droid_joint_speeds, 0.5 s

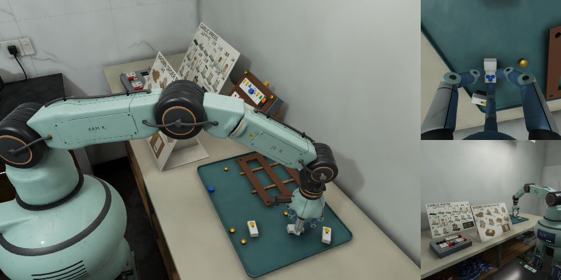R joints 111 73 48 5 60 -66, -263 -638 37, 0 0 -100, 68 -74 0, 21, tips 0 -20 146, 15 9 145, -16 9 145. Torso joints 317. Base. Camera -673 -228 792, 73 -25 -64, -32 -95 0

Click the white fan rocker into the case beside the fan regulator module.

[0.00, -0.05, 0.03, 0.00, 0.02, 0.00, 0.96, 0.000, 0.000, 0.000, 0.002, 0.000, 0.001, -0.002, 0.001, 0.001, 0.000, 0.000, 0.000, 0.000]
